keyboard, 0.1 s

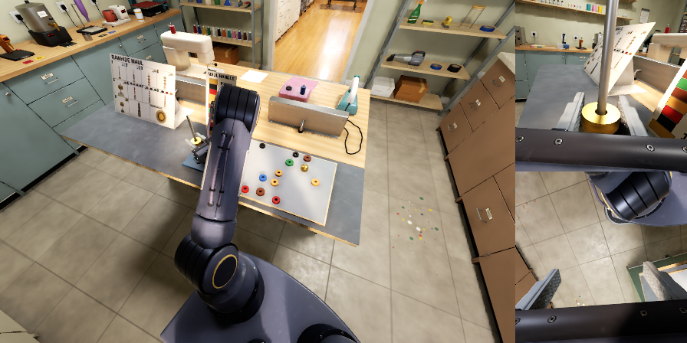R 348 303 -66, 0 100 0, -82 0 57, 110. L -269 533 601, -73 0 68, 68 0 73, 43. Camera 653, 0 78 62, 100 0 0

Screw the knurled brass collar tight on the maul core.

L> z12
